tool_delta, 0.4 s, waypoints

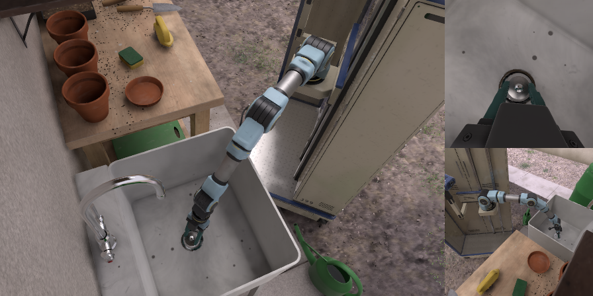R -41 1349 413, -22 93 -29, -79 0 62, 41. Camera 1926, 5 85 53, 100 -6 0

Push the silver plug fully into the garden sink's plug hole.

R521500433500500500539
